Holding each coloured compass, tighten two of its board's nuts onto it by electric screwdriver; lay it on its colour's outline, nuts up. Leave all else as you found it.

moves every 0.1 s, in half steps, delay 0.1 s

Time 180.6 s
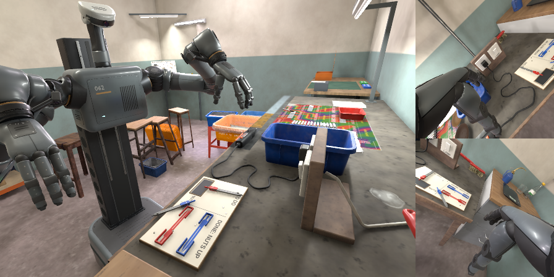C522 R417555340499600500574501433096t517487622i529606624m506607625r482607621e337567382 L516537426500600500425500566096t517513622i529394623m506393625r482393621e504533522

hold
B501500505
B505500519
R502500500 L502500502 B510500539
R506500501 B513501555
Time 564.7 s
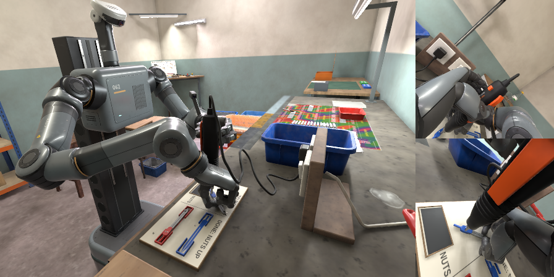C522 R502588356498600499599503511000t517534608i524553609m506545563r487539558e394559366 L499545371470500405405501530037t517480624i526425625m506426624r487463560e472578504

hold
L500500502
hold
L500498500
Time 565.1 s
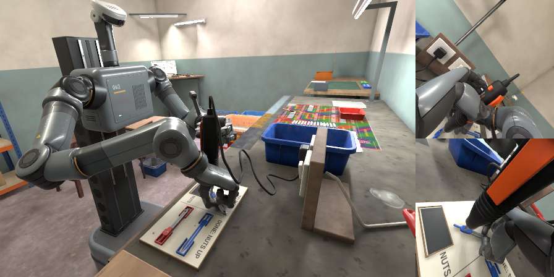C522 R502588356498600499599503511000t517534608i524553609m506545563r487539558e394559366 L499545371470500405405501530037t518480624i526425625m506426624r487463560e472578504

hold
hold
hold
hold
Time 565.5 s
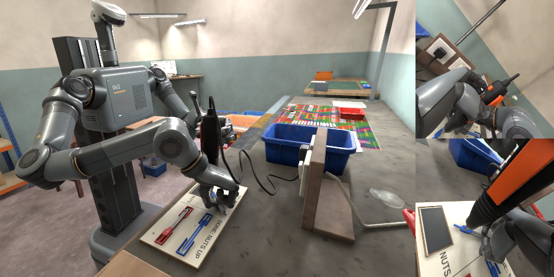C522 R502588356498600499599503511000t517534608i524553609m506545563r487539558e394559366 L499545371470500405405501530037t518480624i526425625m506426624r487463560e472578504

hold
hold
hold
hold
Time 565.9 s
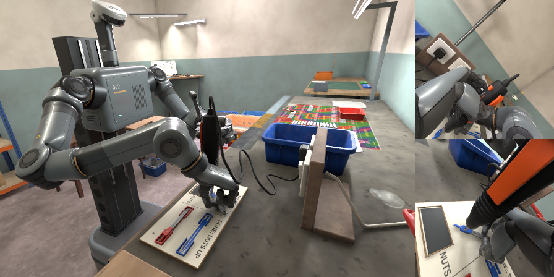C522 R502588356498600499599503511000t517534608i524553609m506545563r487539558e394559366 L499545371470500405405501530037t518480624i526425625m506426624r487463560e472578504

hold
hold
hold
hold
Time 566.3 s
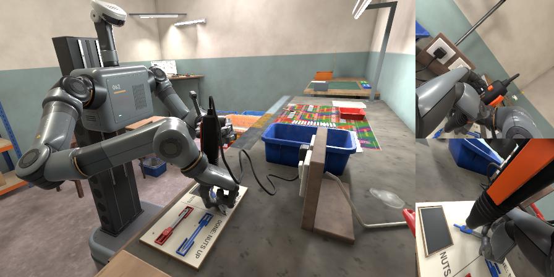C522 R502588356498600499599503511000t517534608i524553609m506545563r487539558e394559366 L499545371470500405405501530037t518480624i526425625m506426624r487463560e472578504

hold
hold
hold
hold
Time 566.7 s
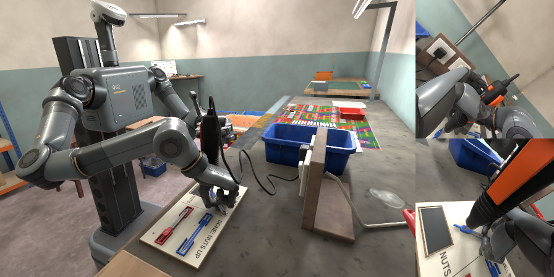C522 R502588356498600499599503511000t517534608i524553609m506545563r487539558e394559366 L499545371470500405405501530037t518480624i526425625m506426624r487463560e472578504

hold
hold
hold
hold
